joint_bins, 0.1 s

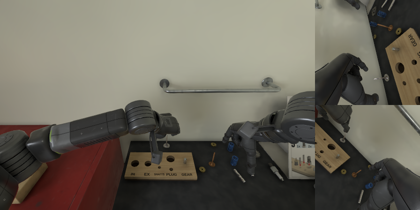R joints 95 51 -68 116 71 -82 44, 506 -168 162, 0 0 -100, 94 33 0, 71, tips 15 -12 123, 15 106 124, 7 43 74, -10 40 67, -21 39 60. L joints 95 32 -79 103 53 -66 2, 593 58 130, 49 26 -83, -47 88 0, 40, tips 15 -9 124, 15 -85 126, 6 -43 74, -10 -40 66, -21 -39 59. Torso joints 193. Base. Head 9 20. Camera 164 13 503, 87 14 -48, 15 -99 -2

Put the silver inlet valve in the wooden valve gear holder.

128 128 128 128 128 128 128 190 128 128 128 128 128 128 128 128 128 128 128 128 128 128 128 127 126 128 124 128 130 127 89 128 127 128 128 130 128 128 128 128 128 128 128 128 128 128 128 128 128 128 128 128
